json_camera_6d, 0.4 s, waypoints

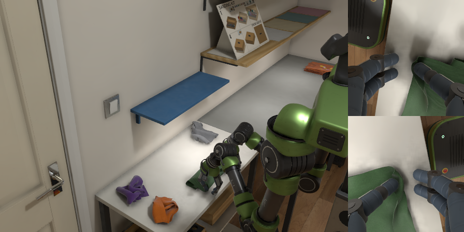R 281 254 1719, 5 90 44, 67 30 -68, 20, tips 0 -19 145, 12 18 147, -12 18 147. L 166 334 1578, 6 88 46, -88 -17 45, 21, tips 0 20 145, 12 -18 146, -12 -18 147. Camera 1093, 1 -87 -50
{"right": {"position": [0.281, 0.254, 1.719], "rotation": [0.745, -0.326, 0.582, 0.666, 0.300, -0.683], "gripper": 0.020, "thumb": [0.000, -0.019, 0.145], "index": [0.012, 0.018, 0.147], "middle": [-0.012, 0.018, 0.147]}, "left": {"position": [0.166, 0.334, 1.578], "rotation": [-0.474, 0.435, -0.765, -0.878, -0.174, 0.445], "gripper": 0.021, "thumb": [0.000, 0.020, 0.145], "index": [0.012, -0.018, 0.146], "middle": [-0.012, -0.018, 0.147]}}

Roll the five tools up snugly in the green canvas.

{"right": {"position": [0.292, 0.257, 1.715], "rotation": [0.744, -0.326, 0.583, 0.666, 0.298, -0.684], "gripper": 0.029, "thumb": [0.000, -0.024, 0.146], "index": [0.012, 0.023, 0.147], "middle": [-0.012, 0.022, 0.147]}, "left": {"position": [0.173, 0.339, 1.569], "rotation": [-0.474, 0.435, -0.766, -0.878, -0.173, 0.446], "gripper": 0.029, "thumb": [0.000, 0.024, 0.145], "index": [0.012, -0.023, 0.147], "middle": [-0.012, -0.022, 0.147]}}
